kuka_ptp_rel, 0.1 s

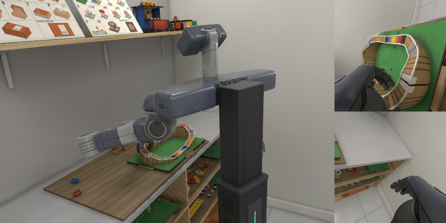R joints 88 29 -27 116 29 -104 -10, 299 -522 172, 0 0 -100, 83 -56 0, 96, tips 15 -12 123, 21 106 124, 4 106 125, -13 107 122, -28 104 102. L joints 40 74 -99 92 80 -36 -55, 535 41 105, 51 -3 -86, 7 100 1, 45, tips 15 -17 125, 24 -77 126, 6 -77 126, -10 -41 62, -22 -40 56. Torso joints 638. Base. Camera -689 716 725, 79 -55 -28, -59 -80 -8

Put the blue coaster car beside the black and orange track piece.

L: PTP_REL {A1 1.20, A2 1.43, A3 1.27, A4 0.77, A5 1.29, A6 -1.58, A7 0.86}
L: GRIP(42.4)
L: SET_ring({ring_x 0.0, ring_y 0.9, ring_z 0.7})
L: SET_little({little_x 0.0, little_y 0.6, little_z 1.2})
